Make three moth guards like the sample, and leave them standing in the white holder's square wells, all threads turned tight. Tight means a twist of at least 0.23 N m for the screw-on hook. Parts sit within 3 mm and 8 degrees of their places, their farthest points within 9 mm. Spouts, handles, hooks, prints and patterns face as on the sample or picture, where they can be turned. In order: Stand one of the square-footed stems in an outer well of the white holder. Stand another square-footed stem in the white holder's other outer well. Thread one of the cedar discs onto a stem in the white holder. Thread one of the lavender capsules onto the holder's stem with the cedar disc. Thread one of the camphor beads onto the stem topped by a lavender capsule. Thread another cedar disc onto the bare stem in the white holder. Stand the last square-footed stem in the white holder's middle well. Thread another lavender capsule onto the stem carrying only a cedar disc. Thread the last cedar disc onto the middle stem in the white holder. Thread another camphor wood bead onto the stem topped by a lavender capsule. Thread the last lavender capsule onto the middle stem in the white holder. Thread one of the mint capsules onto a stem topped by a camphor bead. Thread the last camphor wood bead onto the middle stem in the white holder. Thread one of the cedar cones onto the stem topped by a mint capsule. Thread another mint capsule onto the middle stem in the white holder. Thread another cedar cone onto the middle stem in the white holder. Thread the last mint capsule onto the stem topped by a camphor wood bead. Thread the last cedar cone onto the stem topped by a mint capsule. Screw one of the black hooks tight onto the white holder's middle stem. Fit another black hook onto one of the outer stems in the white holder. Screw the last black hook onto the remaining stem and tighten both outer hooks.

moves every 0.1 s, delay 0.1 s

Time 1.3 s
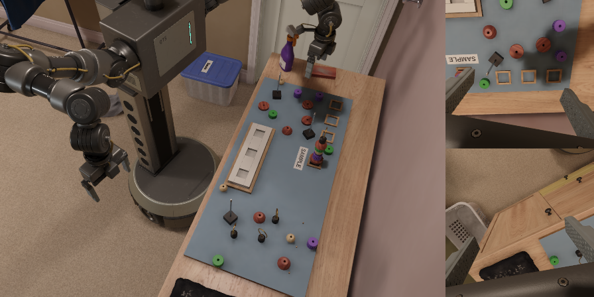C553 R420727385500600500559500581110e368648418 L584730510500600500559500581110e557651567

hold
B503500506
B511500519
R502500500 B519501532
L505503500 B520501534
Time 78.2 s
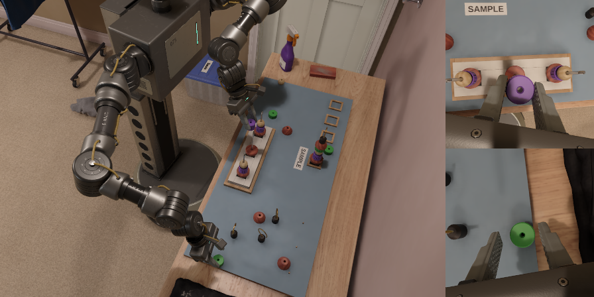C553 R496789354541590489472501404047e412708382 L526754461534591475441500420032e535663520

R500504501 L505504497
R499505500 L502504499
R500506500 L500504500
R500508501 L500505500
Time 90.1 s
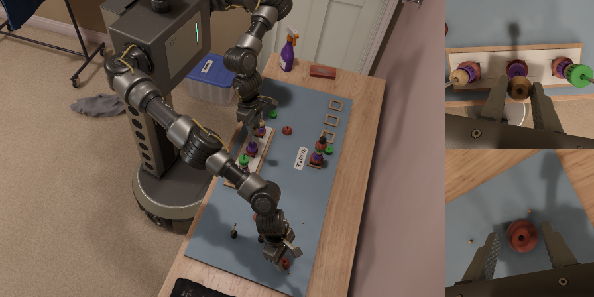C553 R550797352531593478441501419053e484718410 L527762460517598488441500419029e539670519

R500505501 L500537501
R500503500 L500536500
R500502500 L500529500
R500501500 L500517500
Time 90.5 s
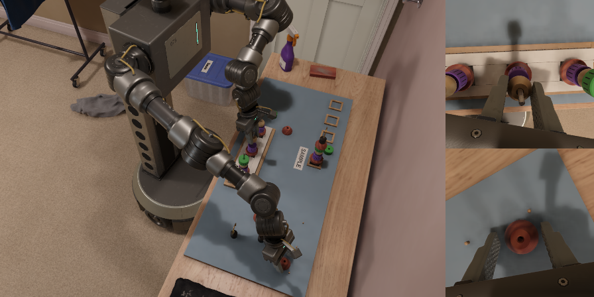C553 R550799352531593479441501419053e484719411 L527776459517598488441500419029e541680516

R499501500500500500483 L499507501500500500515
L499501501
R500501500 L500499501
L500499500
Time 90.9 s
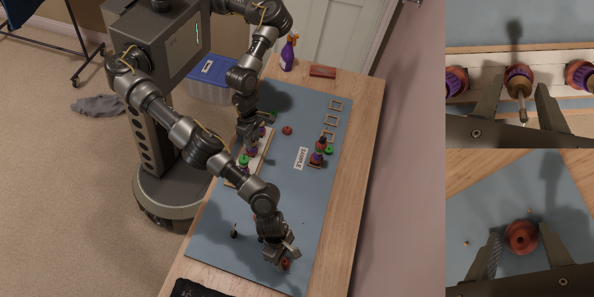C553 R550799352531593479441501419041e484720411 L527779460517598488441500419044e541681516

L500499500
R500501501500500500493
R500501501500500500504
hold
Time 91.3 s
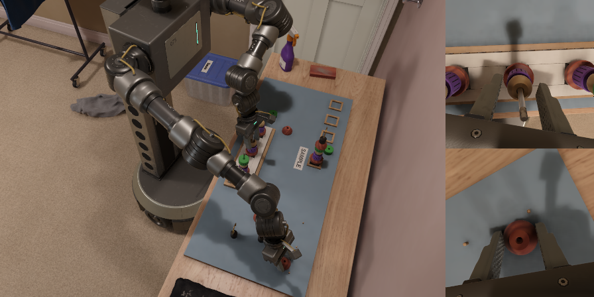C553 R550799352531593478441501419040e484720411 L527778460516598488441500419044e541681516

hold
R500494501 L500493500
R499486503 L500485500
R495473509 L499471502e496477506
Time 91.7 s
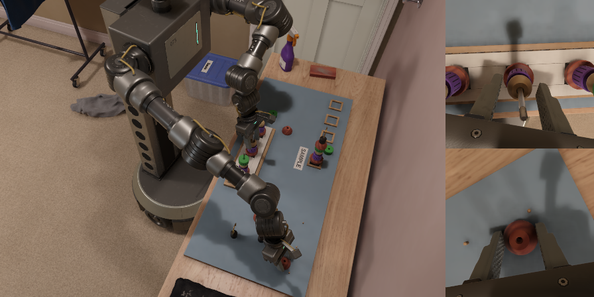C553 R550798353531593478441501419040e482717409 L527777460516598488441500419044e541679516

R491465519e466458468 L499461504
R487460528500500500500 L504457506
R485463536 L513463509
R484468541 L529478510499502499500
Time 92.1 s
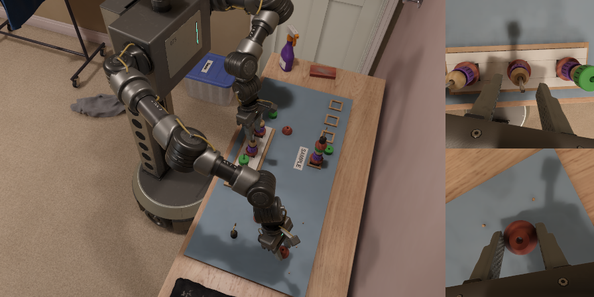C553 R546783361531592478441500419040e468701397 L528761461517598488441500419044e541667522

R484471543 L544493510499504499500
R482475545 L551506509499506498500
R481478546 L551513507498509497503
R480479547e488481498 L551517506497511496500
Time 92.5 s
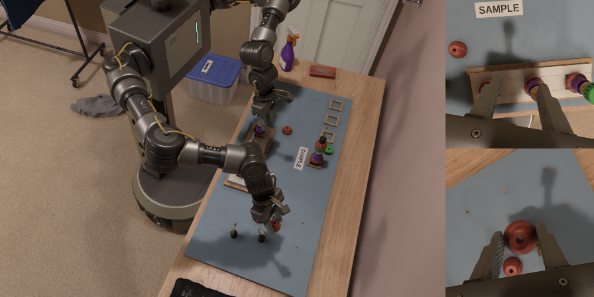C553 R540773377531592478441500419040e459694392 L543758465517597486437500423044e548667529

R480480548 L550519505496511496500
R480482549 L549520504496512496500
R481484548e500479505 L548521502495512496500
R480486549e504471510 L548523501495512497500
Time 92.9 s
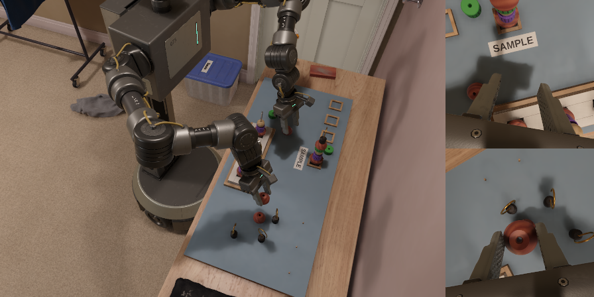C553 R531764396531592478441500419040e455687392 L564766467520596478425500434047e558673537

R480487549e508466515 L548523500495512497500e517520516
R479488550e511468517 L548523500495512497500
R479490550e514467521 L546522499495511497500e514528512
R480492548e517470523 L543524498496510498500e513534509
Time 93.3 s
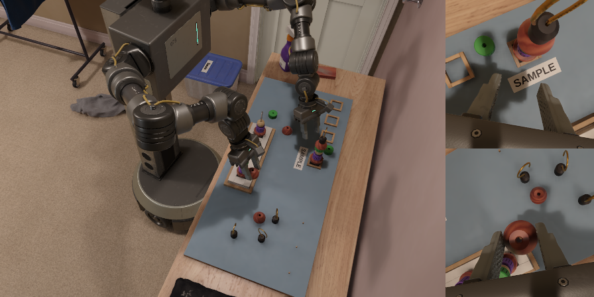C553 R522757419532592478441501419040e458670399 L587777467519593468413500450047e567685545

R482495544e518477522 L540523497497508498500
R485498536 L531520496497506498500
R487500527 L521516496
R492501517 L511511497e501518498
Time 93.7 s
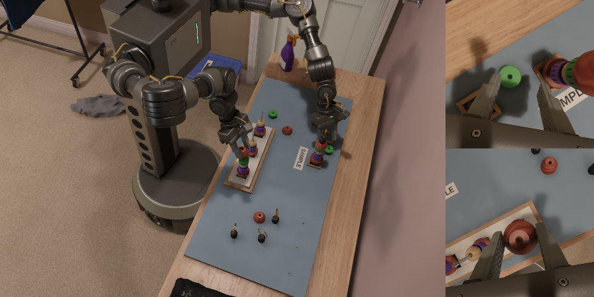C553 R516755435531592478441500419040e463664405 L601786466517591462409500459047e569695545

R495502510 L504508498e501515499
R498501505 L501504499500500500500
hold
hold
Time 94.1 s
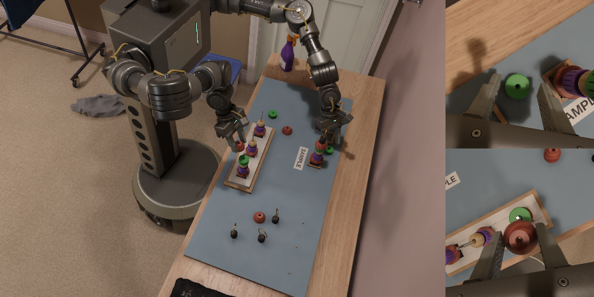C553 R514755440531593478441500419040e467662408 L605789465517591462408500460047e569700544

hold
hold
hold
R504501498 L500502500
R507502495 L500504500
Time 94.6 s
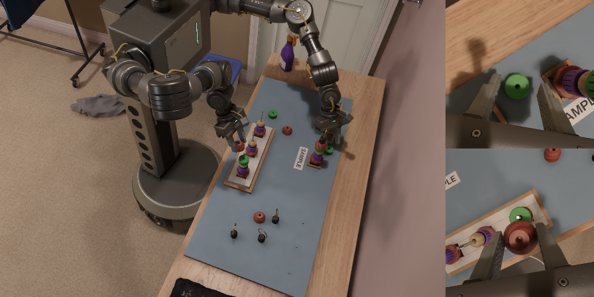C553 R514756439530593478441500419040e467663408 L604789465517591462408500460047e569700544

R510503492 L500506500
R511503491 L500507500
R509503494 L500508500
R505504497 L500508500
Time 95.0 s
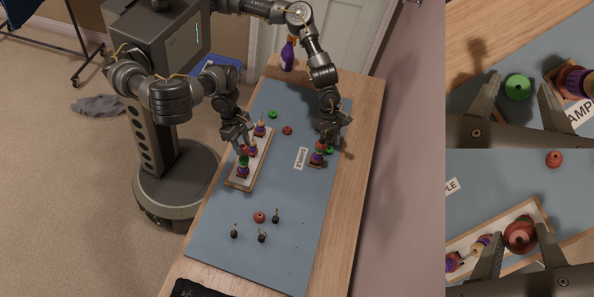C553 R518757436530593479441500419040e467665407 L605792465517591462408500460047e569702544

R502504499 L499508500
R500504500 L499509500
R500505500 L500508500
R500507500 L501506500
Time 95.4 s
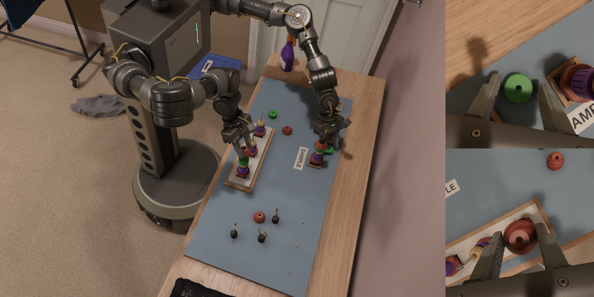C553 R519759436530593478441500419040e468667406 L604796465517591462408500460047e569705543

R500510500 L500504500
R500513501 L500504501
R500516501 L500503501
R500517500 L500502500
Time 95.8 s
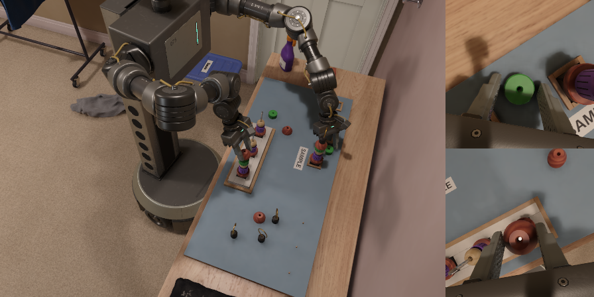C553 R519764436530593478441500419040e470671406 L604798465517591462408500460047e569706543

R500513500 L500501500
R500506500500500500515 L500501500500500500485
L500501501
R499499500 L499501501
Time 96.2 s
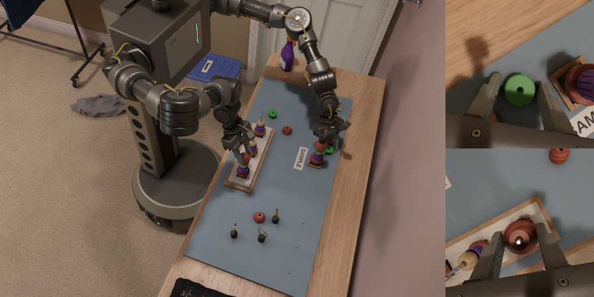C553 R519768436530593478441500419043e471674406 L604798465517591462408500460036e569707543

R500499500 L500501500
hold
L500501500500500500495
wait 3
R500497499 L499493500
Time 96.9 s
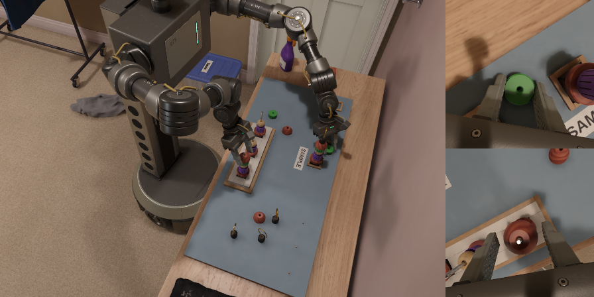C553 R519767436530593478441500419055e471674406 L604798465517591461408500460035e569707543

R501493497 L497484500
R503490490 L488470499
R505491482 L476461499
R507498474501497501500e482503487 L463461500
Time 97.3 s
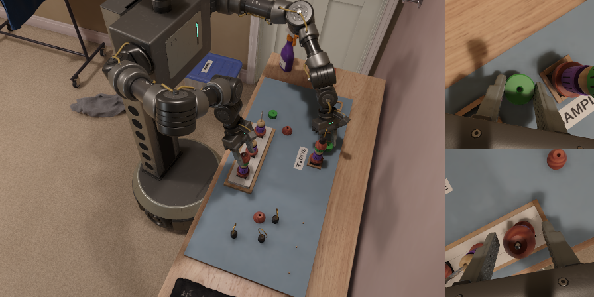C553 R520765433530593478441500419055e469672405 L601790465517591461408500460035e569702545

R509506468501495502500 L454465499
R511512466502493503500 L450471499500498501500
R511516467502492503500 L449473499500497501500
R510520468502491503500 L447475500500496500500e490474493
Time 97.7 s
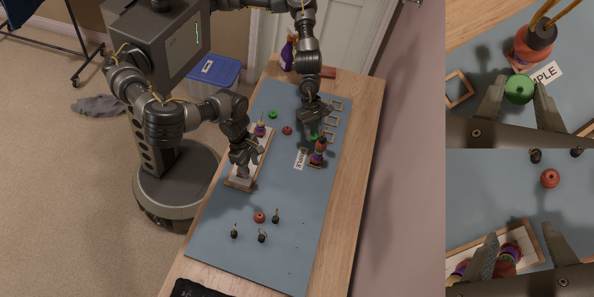C553 R525769418528595484449500414055e460678397 L579774465518590461409500458035e569686549

R509521470502490504500 L446476500501495500500e486474487
R508521470502490504500 L445478500501495500500e484476484
R509522471502490504500 L444479499501495501500e482478481
R509522472502491504500 L445480499500495501500e479479479
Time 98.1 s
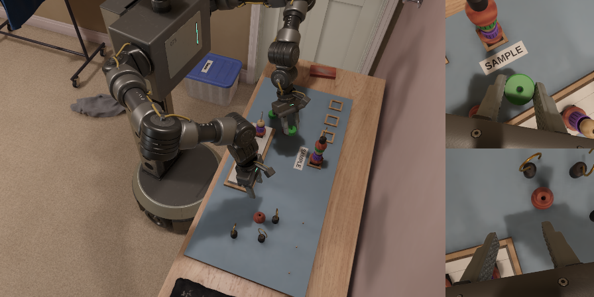C553 R528778406524597490462500408055e459685394 L557765465521590463413500451035e563676542

R508521474501492503500 L445480499500495500500e475479476
R507519478501494502500 L446482500500496500500e472479475
R505516482500496502500 L448484500501497500500
R503513488500497501500 L456487500501498501500
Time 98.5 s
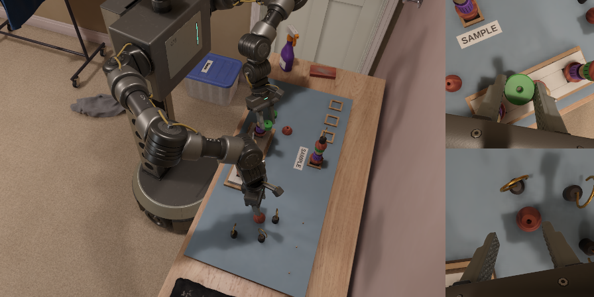C553 R531786396520598494471501404055e462691395 L534757465524590464416501446035e552667533

R503509493 L466491499500498501500
R502507497 L479496500
R501504499 L489499500
L496500500
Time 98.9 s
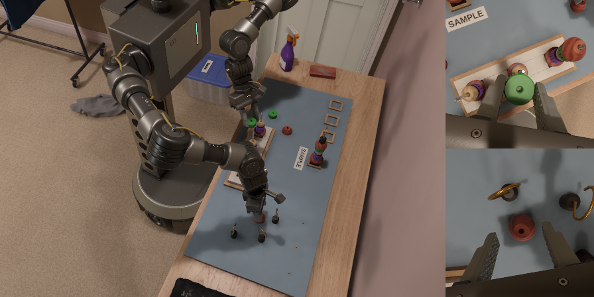C553 R532789394520598495472501404055e463693395 L524755465524591465417500444035e546664528

R500500500500500500500
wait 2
R500503500 L502501497
R500505500 L505501493
R500506501 L507502490
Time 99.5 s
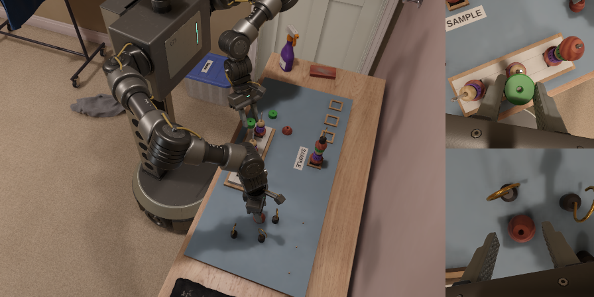C553 R532790394520598495472501404055e463694395 L525755463523591465417500444035e546665527

R499507501 L508503489
R499508501 L506504491
R500509500 L503504494
R500510500 L501504498
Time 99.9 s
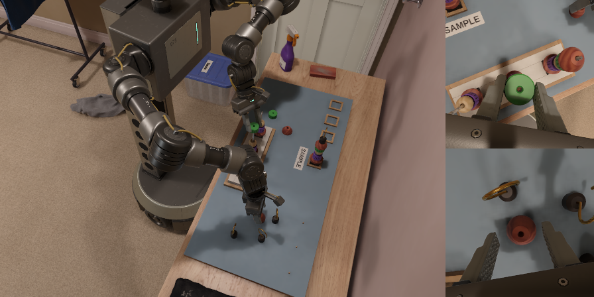C553 R532794394520598495472501404055e464696395 L527756459523591465417500445035e546667526

R500510501 L500505500
R500508501 L500505500
R500506500 L500506500
R500505500 L500510500
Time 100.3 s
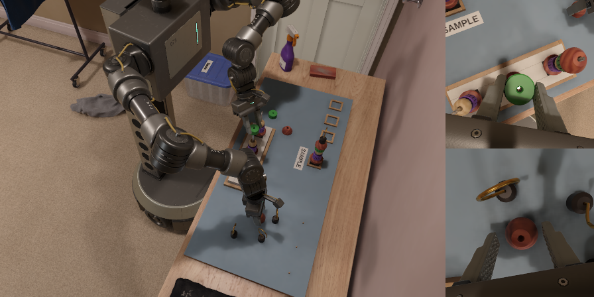C553 R532797394520598495472501404055e464699395 L527759459523591465417500445035e546669526

R500505500 L500516500
R500504500 L500527500
L500534501
R500501500 L500525501
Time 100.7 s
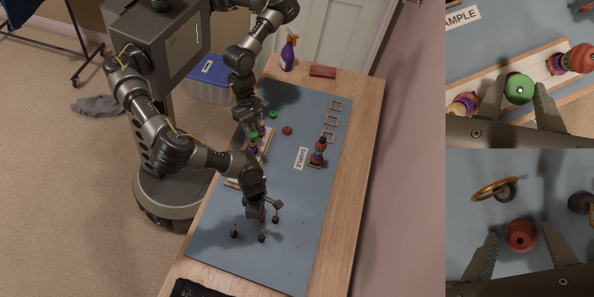C553 R532799394520598495472501404055e464700395 L527767459523591465417500445035e547674524

R500501500500500500481 L500511500500500500514
hold
R499501501 L499499501
hold
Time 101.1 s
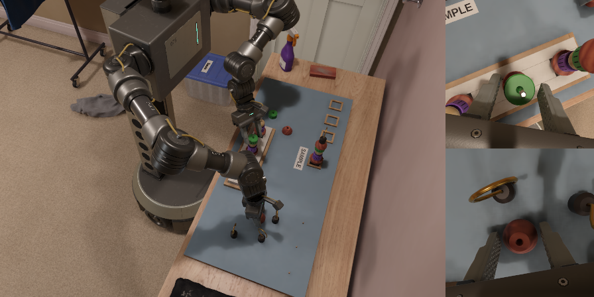C553 R532799394520598495472500404042e465700395 L527772459523591465417500445049e547679522

R500501501500500500492
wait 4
R502495503 L498498504
R504488507 L496496510e499492503
R507479517 L493495521500499500500
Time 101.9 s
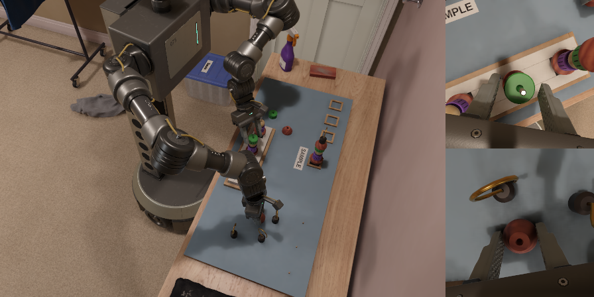C553 R532798394521598495472501404041e465699395 L527771460523591465417500445049e547677523

R509472528e511479509 L492496533500497500500
R510467537 L495501542500493500500
R507466541 L501507546500488500500
R504467543 L507512545500485500500
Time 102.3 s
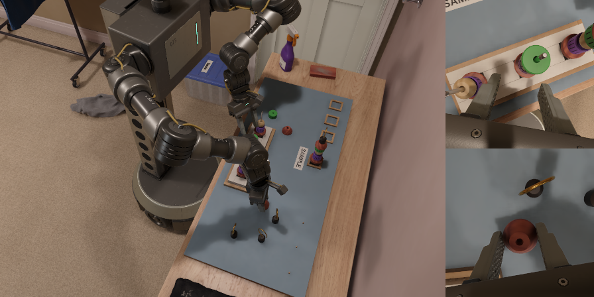C553 R536786407521598494472500404041e469690399 L524771474526591466421500439049e549674525

R500468541 L511514540501484500500
R497469542 L514515537501484500500
R495469543 L518516535501484500500e503505502
R493470544 L521516532500484500500e507506505
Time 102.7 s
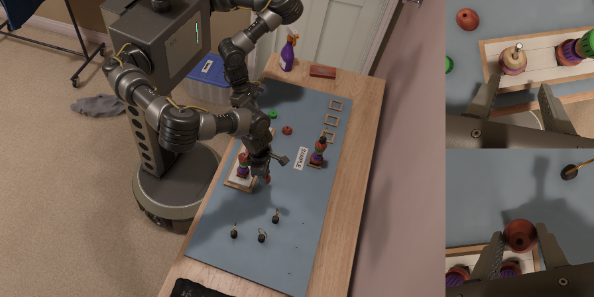C553 R536775422521598494472500404041e471683402 L528776489532591472435500424049e551676526

R490472545 L524516530500484500500e507505506
R487474545 L527517530501483500500e511507509
R484476545 L530516529501484500500
R482481544 L530514525500486500500
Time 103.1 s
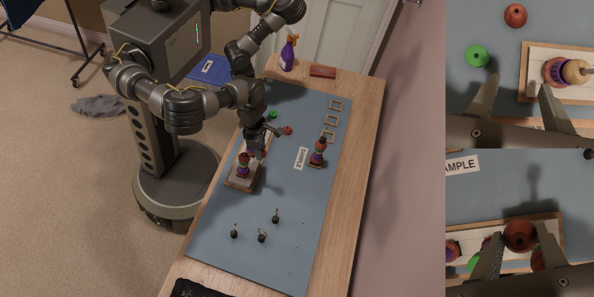C553 R532763441521598494472500404041e474673408 L538783502537591481455500411049e554678529

R482486541e509482519 L529512522500488499500
R485491533 L524509516500492499500
R488495524 L517505510500496500500
R491499515 L511503506
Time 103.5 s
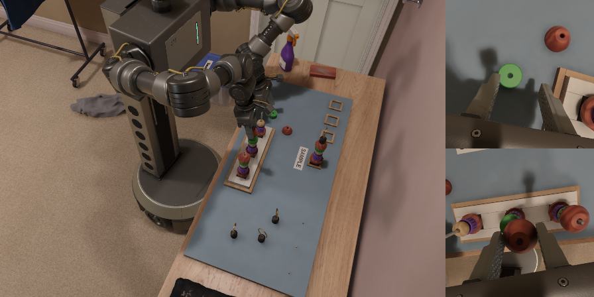C553 R524756459521598494472500404041e478665417 L551788512541591488471500404049e563683539

R495501508 L506502503
hold
R499500501
hold
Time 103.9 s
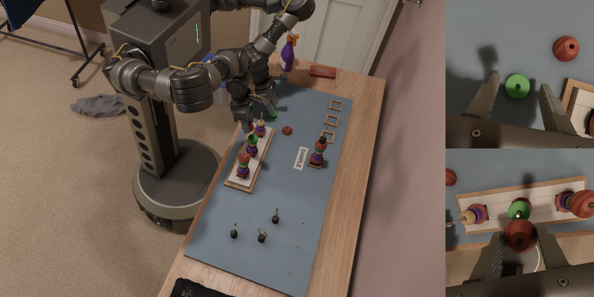C553 R522756462520598495472501404041e479665418 L553789513540591488472500404049e564684541

hold
R504500499 L500502500
R508501497 L500505500
R511503496 L500506500
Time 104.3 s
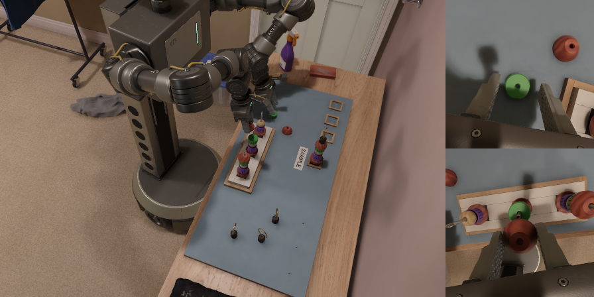C553 R524756461520598495472501404041e479666418 L553790513540591488472500404049e564685541

R512503496 L500506500
R510503498 L500507500
R506504499 L500509501
R502505499 L500509501
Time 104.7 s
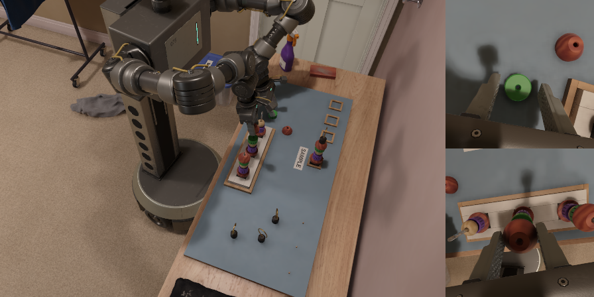C553 R528758460520598495472501404041e481668418 L553793513540591488472500404049e565688540

R500505500 L500509500
R500505500 L500507500
R500506500 L499506500
R500509500 L500504500
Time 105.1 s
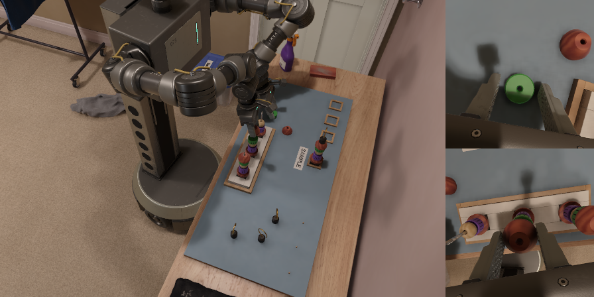C553 R528760460520598495472501404041e482669418 L553796513540591488472500404049e565691540

R500513500 L500504500
R500517500 L500503500
R500517500 L500502500
R500512500 L500501500
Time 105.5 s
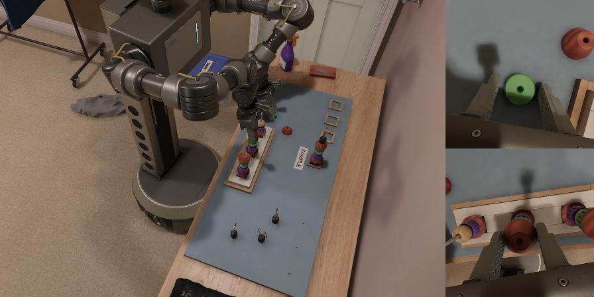C553 R528766460520598495472501404041e483673417 L553798513540591488471500404049e565692540

R499506500500500500514 L500501500500500500483
L500501500
L500501501
R500499500 L500501501
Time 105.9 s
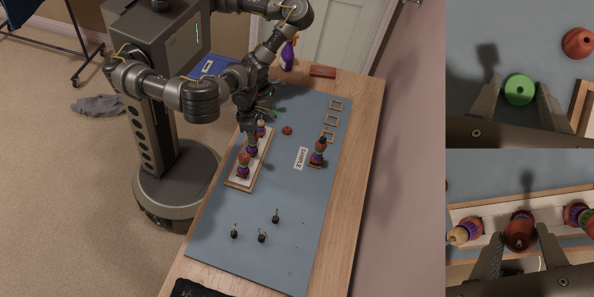C553 R528768460520598495472501404055e484675417 L554798513541591488471500404036e566693540

hold
hold
L500501500500499500495
hold
L499501500500500500500
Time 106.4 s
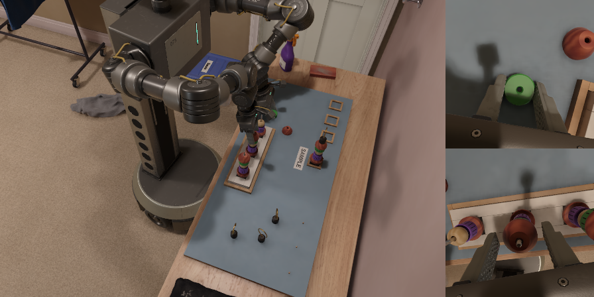C553 R528768460520598495472501404055e484675417 L554798513541591488472500404035e565693539

hold
hold
R503494497 L499497500
R507489492 L499492499e496490497
R512489477 L498484497
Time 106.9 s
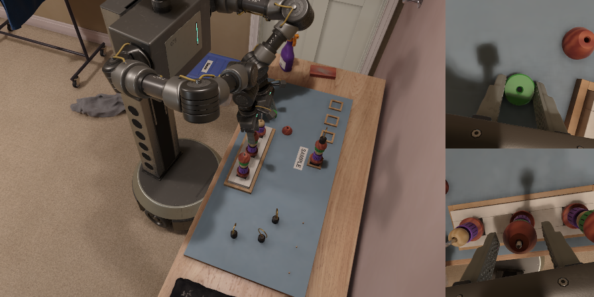C553 R529766459520598495472501404055e484675417 L553797513541591488472500404035e565693539

R516493461e485498486 L496476495
R516499450e482502482 L492470490
R514503446500499501500 L489466486
R510506445501499502500 L487466484
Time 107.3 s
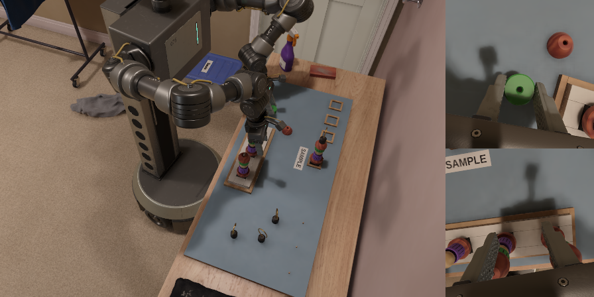C553 R535764443520598495472500404055e478674412 L551787510541591488472500404035e562683538

R508507445501499503479 L486467482
R507509445501498504500 L485467481
R505510445501497505500 L484468481
R503511444501498506500 L484469480
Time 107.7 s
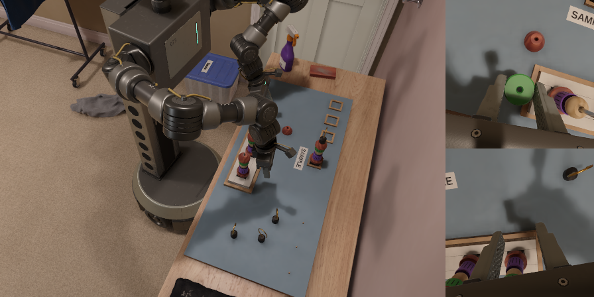C553 R539768416513599498475501403034e473679405 L544771502541591488472500404035e553668534

R500511444501498506500 L483470479e473468492
R499511445501497505500 L482472478e468466491
R497511445500497505500 L482474478e470472492
R493512448500498505500 L483480481
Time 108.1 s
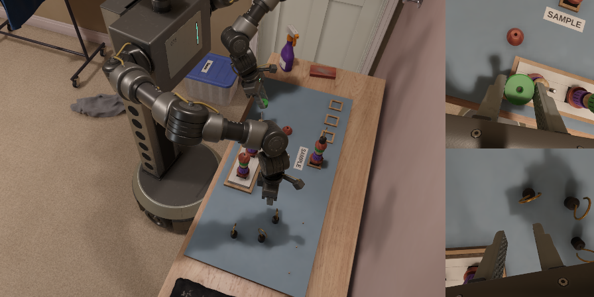C553 R538773396506600500478501402034e475683405 L538760494541591488472500404035e544658532

R492513451500498504500e515525507 L486485483
R490512461500499503500e511526504 L490491486
R489510473e505518501 L492495489
R490506485e499508498 L495498494
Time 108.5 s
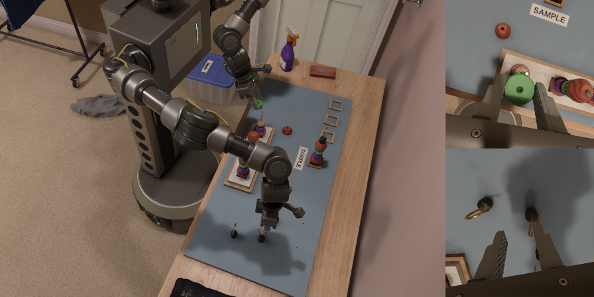C553 R535778377500600501480501402034e481692408 L532755487541591488472500404035e537653529

R492504494 L497500497
R496502499
R500500500500499500500 L500501500
hold
